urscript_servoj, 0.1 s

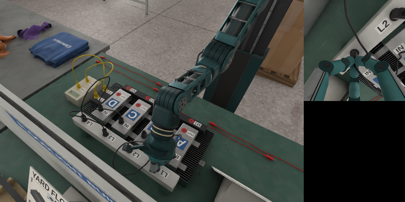R joints 5 44 54 14 -60 158, 673 -27 174, 0 0 -100, -97 -24 0, 4, tips 0 -9 153, 8 5 153, -11 7 153. Torso joints 811. Base. Camera 911 99 769, -56 -37 -74, -57 82 3
servoj([0.0845, 0.7658, 0.9412, 0.2444, -1.0483, 2.7625])
rq_move(248)
set_thumb([0.000, -0.009, 0.153])
set_index([0.008, 0.005, 0.153])
set_middle([-0.011, 0.007, 0.153])
set_torso([0.811])
set_base([0.000, 0.000, 0.0000])

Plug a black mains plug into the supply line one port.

servoj([0.0874, 0.7744, 0.9114, 0.2490, -1.0287, 2.7536])
rq_move(244)
set_thumb([0.000, 0.009, 0.143])
set_index([-0.014, -0.008, 0.138])
set_middle([0.012, -0.006, 0.138])
set_base([0.000, 0.000, 0.0002])
